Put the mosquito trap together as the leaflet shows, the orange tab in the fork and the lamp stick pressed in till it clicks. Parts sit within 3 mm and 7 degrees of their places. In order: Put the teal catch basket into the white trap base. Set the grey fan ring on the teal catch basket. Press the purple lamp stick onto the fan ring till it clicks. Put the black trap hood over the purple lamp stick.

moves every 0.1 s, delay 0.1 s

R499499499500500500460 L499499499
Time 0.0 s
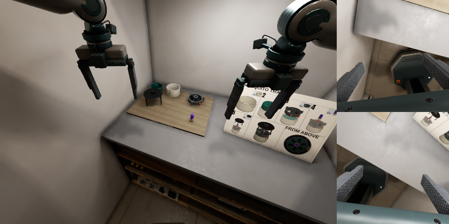C543 R565578326500600500600500502128e642525293 L450573347500600500600500502128e391480291 E499543

R500499498500501500460 L505498494500501500500e501503504
R500499497500501500460 L514497488500504500500e500506507
R501499495500502500460 L528494478500507500500e501509512
R501499494500504500460 L541492470500510500500e508506513
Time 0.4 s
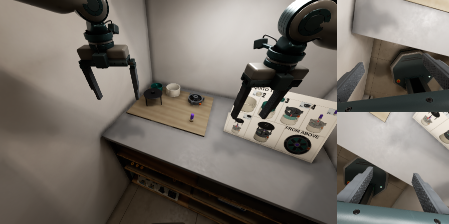C543 R565578326500600500600500501070e642525293 L453572345500600500600500499128e391480292 E499543

R501499493500505500489 L550490463500512500500
R502499493500505500500 L554489460500513500500
R502499493500505500500 L555489459500514500500
R502499493500505500500 L554489459500514499500e537485504
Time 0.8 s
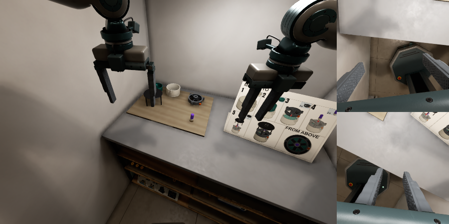C543 R566578324500600500600500496044e643525291 L470569333499600500599501485128e396480295 E499543

R501499493500505500500 L554489460499514499500e540485503
R501499492500505500500 L553489460499513499500e542485502
R501499492500504500500 L554490460499513499500e544488502
R501499493500505500500 L554490459500513499500e545489501
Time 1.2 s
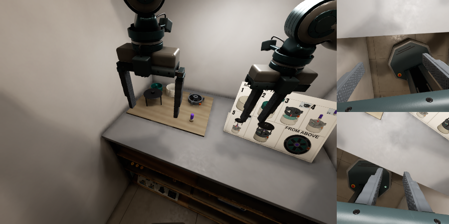C543 R567578322500600500599500489044e643525290 L489566319499600500595501469128e410474295 E499543

R501499493500505500500 L554489460500514499500e546490500
R501499493500505500500 L554489459500514499500e548491499
R501499493500504500500 L548490464499512499500e544494499
R500499494500503500500 L539492470499510499500
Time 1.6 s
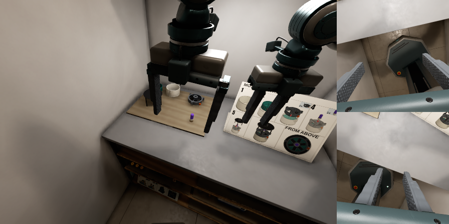C543 R567578320500600500599500484044e644525289 L508562306499600501589501454128e426469295 E499543

R499499496500502500500 L525495480499507499500
L512497489
hold
hold
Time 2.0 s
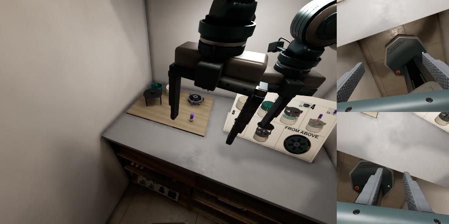C543 R567578319499600500598501481044e644525288 L517561299500600500585500447128e436468294 E499543

hold
hold
hold
hold
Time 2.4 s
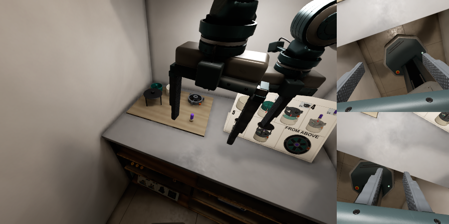C543 R567578319499600500598501481044e645525288 L517561299500600500585500447128e436468294 E499543

R498498498 L498499498
L497499498
hold
hold
R499499498
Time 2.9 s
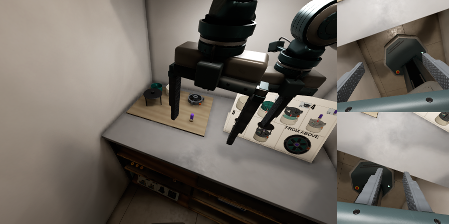C543 R567578319499600500598500481044e645525288 L517561299500600500585500447128e436468294 E499543

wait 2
B500500501
B502500506
B504501515
B507501525
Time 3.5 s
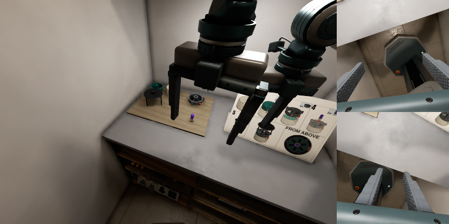C543 R567578319499600500598501481044e644525288 L517560299500600500585500447128e435468294 E499543

B509502535
L498499500 B512503544
B514503552
B516503559
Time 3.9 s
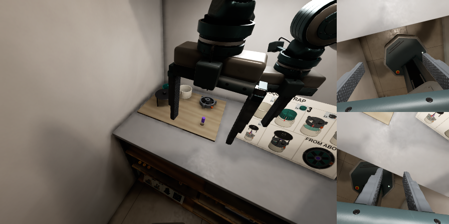C543 R567578319499600500598501481044e644525288 L517561299500600500585500447128e435468294 E499543

B517504566
B519505571
B520505575
B520505578
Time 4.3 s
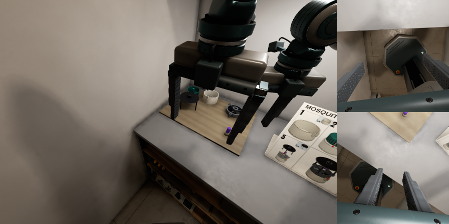C543 R567578319499600500598501481044e644525288 L517560299500600500585500447128e435468294 E499543

B521505580
B521505580
B521505578
B520505576
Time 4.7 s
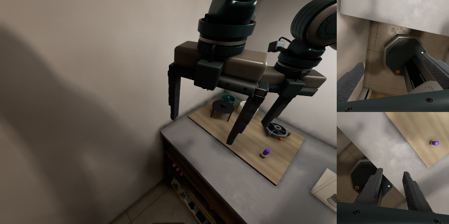C543 R567578318499600500598500481044e644525288 L517560299500600500585500447128e435468294 E499543

B519504572
B517504567
B516504561
B514503554
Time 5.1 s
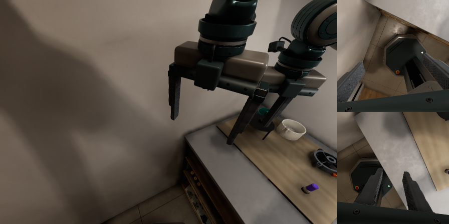C543 R567578318500600500598500481044e645525287 L517560299500600500585500447128e435468293 E499543

B512502546
B510502537
B508502527
B505501518
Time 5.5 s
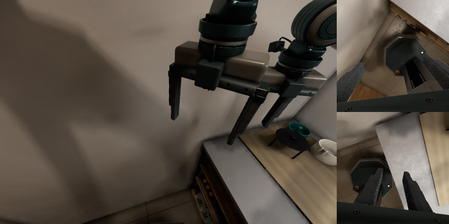C543 R567578318500600500598500481044e645525287 L517560299500600500585500447128e436468294 E499543

hold
hold
hold
hold
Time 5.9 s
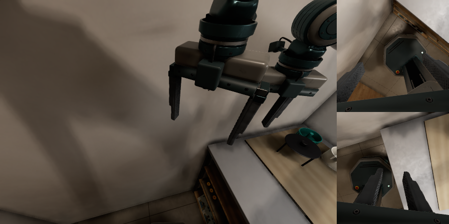C543 R567578318500600500598500481044e645525287 L517560299500600500585500447128e436468294 E499543

hold
hold
hold
hold
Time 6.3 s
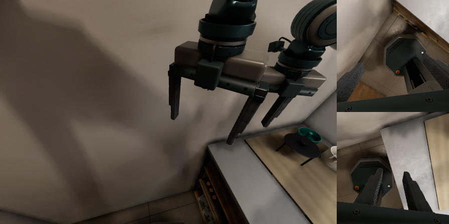C543 R567578319499600500598500481044e645525288 L517560299500600500585500447128e436468294 E499543

hold
E494500
E474500
E444499
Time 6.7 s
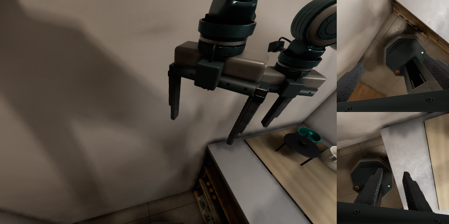C543 R567578319499600500598501482044e644525289 L517560299500600500585500447128e435468294 E499543

E410499
E382499
E363499
E357499
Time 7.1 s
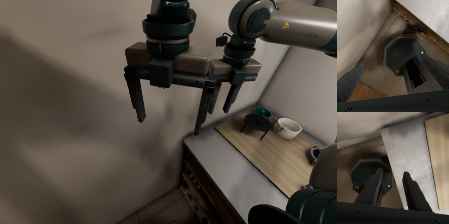C543 R534578336500600500599500514044e617525332 L493560301500600500597500477128e417468270 E480542

E364499
E384499
E414499
hold
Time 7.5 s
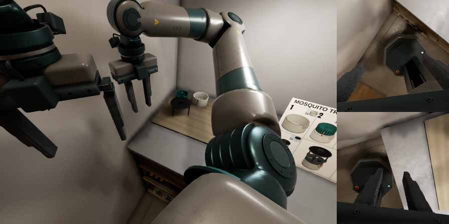C543 R467578338500600499574501567044e538525381 L453561286500600500593500536128e408468218 E446542

hold
hold
hold
hold
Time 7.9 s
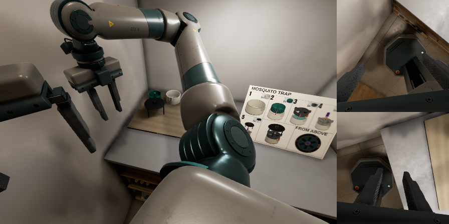C542 R449578331500600499562501579044e512525385 L443561277500600500586500551128e411468202 E436542

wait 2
R502499510500504500500
R505500523500508500500
R508505541500514500500
R510512554501519500500
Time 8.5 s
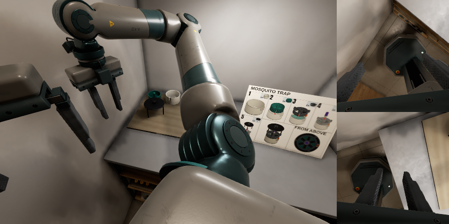C542 R449578334500600499565501576044e514526386 L443561277500600500586500551128e411468202 E436542

R512517561501522500500e541525505
R512520563501523500500e540524503
R512522564501523500500e537523501
R511523564501523500500
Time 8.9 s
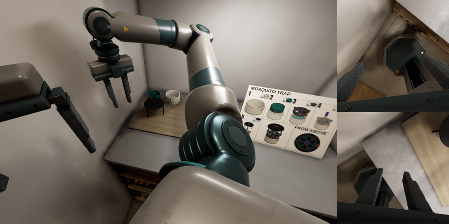C542 R453583354500600499581501559044e528535388 L443561277500600500586500551128e410468202 E436542

R512524564501523500500
R512524564502523500500
R512524564502523500500
R511524564502523500500
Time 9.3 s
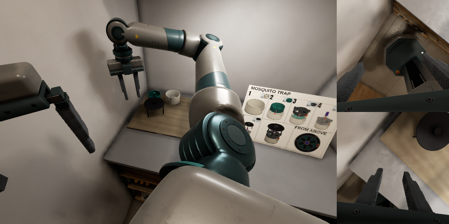C542 R457592376500600498594500535044e539542388 L443560277500600500586500551128e410468202 E436542

R511525563502523500500
R511526563502523500500
R511526563502523500500e505505499
R511526563501523500500
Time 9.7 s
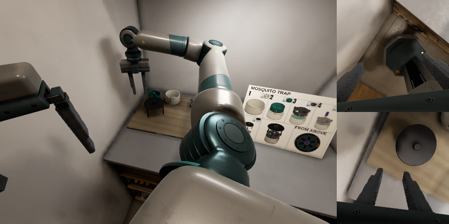C542 R460601399500600499600500508044e543547387 L443560277500600500586500551128e410468202 E436542

R511526563501523501500
R511527563502523500500
R511528563502523500500
R510528562502523500500
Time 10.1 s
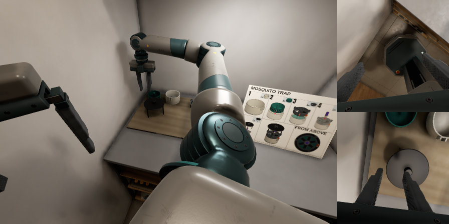C542 R464611421500600498598500480044e542548387 L443560277500600500586500551128e410468202 E436542

R510528562502523500500
R510529561502523500500e466503504
R509529557502523500500
R508529552502522500500
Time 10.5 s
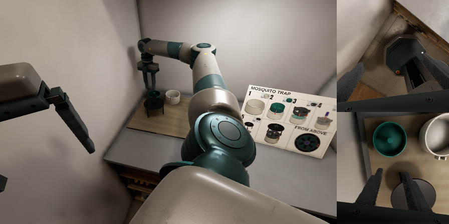C542 R468621443500600498589499454044e533550389 L443560277500600500586500551128e410468202 E436542

R506526538502518500500
R503522524502514500500
R501513511502509500500
hold
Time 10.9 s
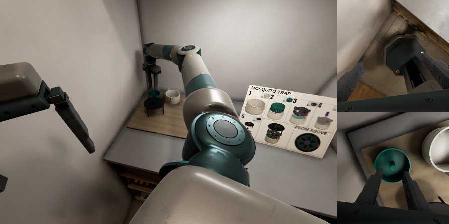C543 R471631457500600498576499435044e521553390 L443561277500600500586500551128e411468201 E436542

hold
hold
hold
hold
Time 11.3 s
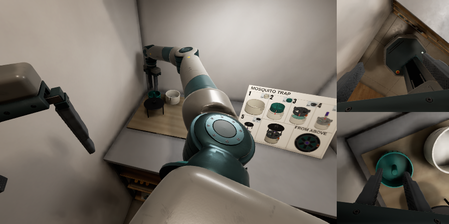C542 R471633459500600500573499432044e519554390 L443560277500600500586500551128e410468201 E436542

hold
hold
R500498498
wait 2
R501508495
R502519493
R503528493
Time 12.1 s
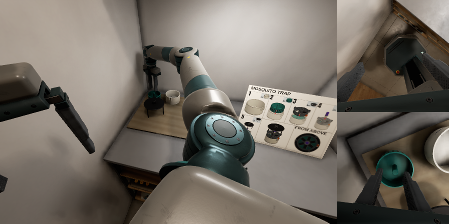C542 R470633459500600500573500432044e520554390 L443560277500600500586500551128e410468202 E436542

R502529496
R500523497
R500515498
R500506498
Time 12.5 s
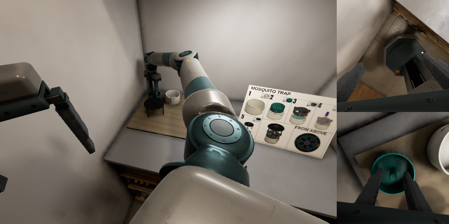C543 R471643457501600500573499432044e520558390 L443560277500600500586500551128e410468201 E436542

hold
hold
R501498498501500501460
R501499499501500501460
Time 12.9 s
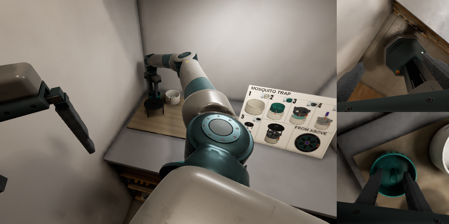C543 R471645457500600500573500432044e519559390 L443560277500600500586500551128e410468201 E436542

R501498499500500500467
R500498499500500500500
hold
R500498498
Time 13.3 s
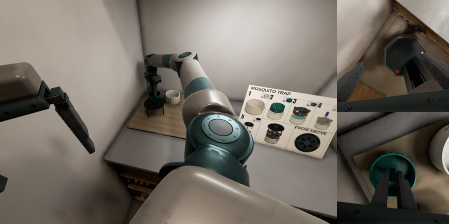C543 R471645457500600500573500432015e520559390 L443560277500600500586500551128e410468201 E436542

hold
hold
R502483498500499500500
R503468497500497500500
R510451496500494500500
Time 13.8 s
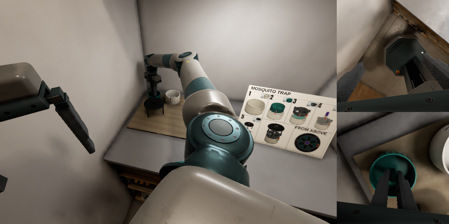C543 R471644457500600500573500432015e520558390 L443560277500600500586500551128e410468201 E436542

R518443494500493500500
R532444491500492500500
R543451489500492500500
R554465486499491500500
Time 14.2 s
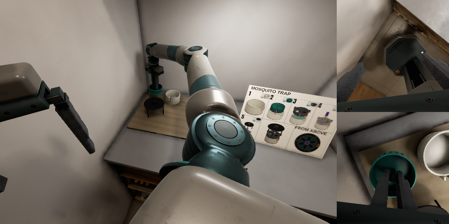C543 R476627456500600501578501438015e530552389 L443560277500600500586500551128e411468201 E436542

R559478485499491500500
R560493485499491499500
R555504486500492499500
R540512489500493499500
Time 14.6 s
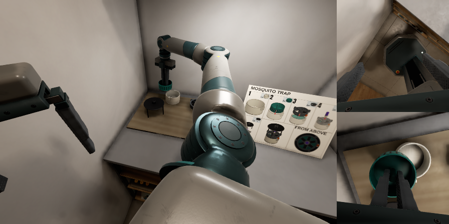C542 R495618452499600501585501447015e550552385 L443560277500600500586500551128e410468202 E436542

R525516492499495500500
R512512495499497500500
hold
hold
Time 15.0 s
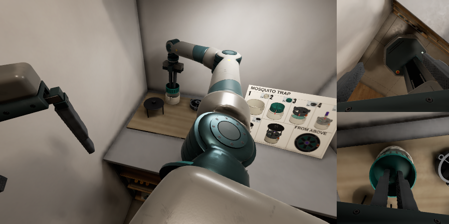C542 R506623449500600500588500453015e559555382 L443560277500600500586500551128e410468202 E436542

hold
hold
R500504498
R500510498501500500500
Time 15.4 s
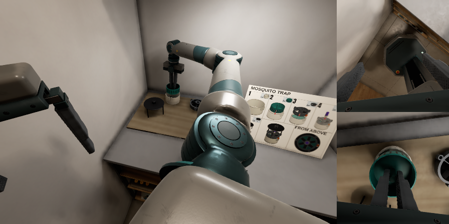C542 R506624449500600500588500453015e560555382 L443560277500600500586500551128e410468201 E436542

R500516498
R500517499
R501519499
R501522499
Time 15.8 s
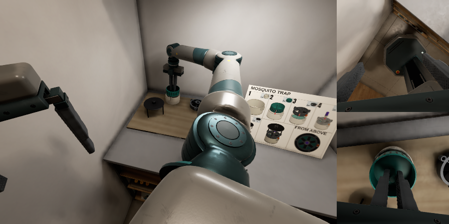C543 R506629449500600500588500453015e560555382 L443560277500600500586500551128e410468201 E436542

R501523498
R500523498
R500520498
R501517499
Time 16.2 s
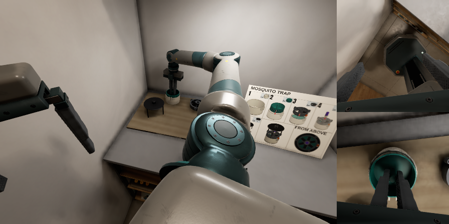C543 R506637449500600501588500453015e559556382 L443560277500600500586500551128e410468201 E436542

R501512499
R501508499
R500504499
hold
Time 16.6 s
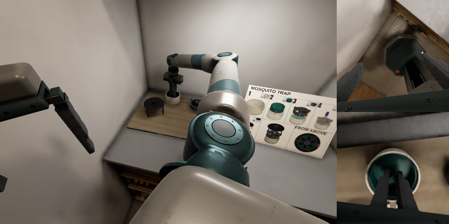C543 R506643449500600501588500453015e558557383 L443560277500600500586500551128e410468201 E436542

hold
hold
R501498498500500500529
hold
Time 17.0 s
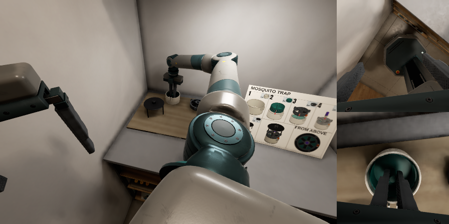C543 R506643449500600501588500453015e558557383 L443560277500600500586500551128e410468201 E436542

hold
hold
R500497499
R500487499500501500500
R501475499500503500500
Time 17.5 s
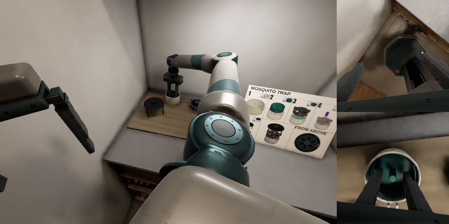C542 R506643449500600500588500453044e558557383 L443560277500600500586500551128e410468202 E436542

R503462497500505500500
R509456494500506500516
R524460488500506500500
R540468482500507500500
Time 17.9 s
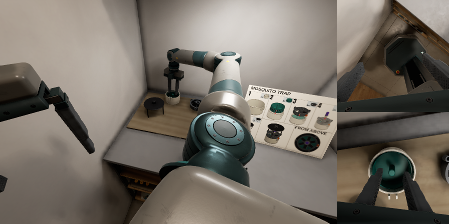C543 R507633448500600501586500449058e561556382 L443561277500600500586500551128e410468201 E436542

R554479476500507500500
R561488473500507500500e550509471
R563496472500507500500e549510469
R562502472499507500500e545511468
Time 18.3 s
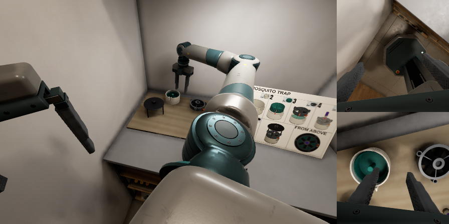C542 R523624442500600501581501442060e576557374 L443560277500600500586500551128e410468202 E436542

R559507473499508500500e542509466
R553512476499507500500e534508471
R539517482499506500500e524505478
R524518488500504499500e514505486
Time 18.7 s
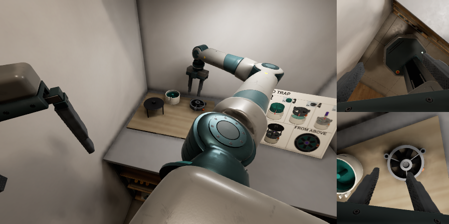C542 R544627433500600501576501435060e592561362 L443561277500600500586500551128e410469202 E436542

R511512494500503499500
hold
hold
hold
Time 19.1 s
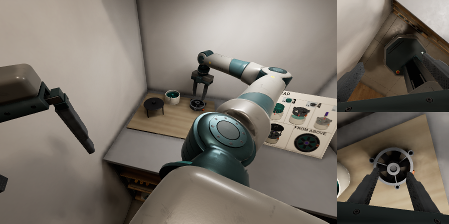C542 R550632430500600500573500432060e596562358 L443561277500600500586500551128e409469202 E436542

hold
R501508499
R501518499
R501525498
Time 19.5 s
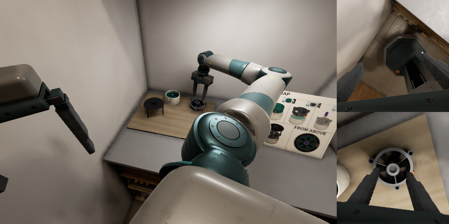C542 R550634430500600500573500432060e596563358 L443561277500600500586500551128e410469202 E436542

R501526498
R501521498
R500514499
R500507499500500501500e498504502
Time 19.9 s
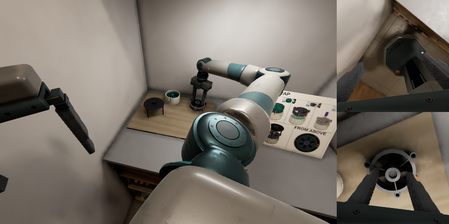C542 R550643430501600500573500432060e595563359 L443561277500600500586500551128e410469202 E436542

hold
hold
R500498498500500500460
R500499498500500500460
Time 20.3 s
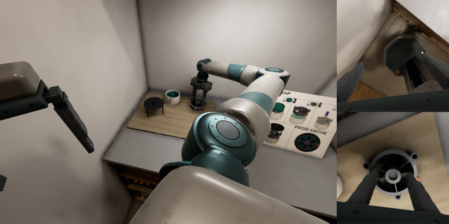C542 R550643430500600500573500432060e595563359 L443560277500600500586500551128e410468202 E436542

R500499498500500500460
R501499499500500500467
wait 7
R500499499
hold
hold
R499486500501504500500
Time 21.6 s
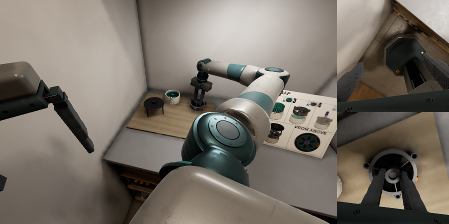C542 R550643430500600500573500432033e595563359 L443560277500600500586500551128e410468202 E436542

R496472501501510500500
R488457504500517500500e493495507
R477450508500522500500e484496515
R464452514500525500500
